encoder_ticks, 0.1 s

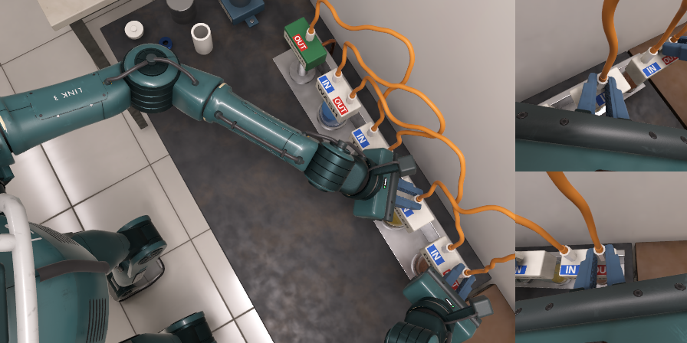R joints 69 56 -80 93 45 -40 44, 634 -280 185, 77 14 -62, 18 -98 0, 13. L joints 74 2 -84 63 49 -42 30, 635 -130 189, 60 -48 -63, -65 -76 -4, 13. Torso joints 421. Base. Camera 320 -148 1140, 11 20 -97, 87 -50 0
2835,2680,1135,3102,2563,1595,2544,13,2894,2069,1095,2760,2603,1569,2391,13,421,0,0,2048

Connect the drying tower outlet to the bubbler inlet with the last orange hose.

2837,2660,1104,3062,2610,1595,2514,0,2883,2039,1081,2700,2652,1559,2345,0,418,0,0,2048
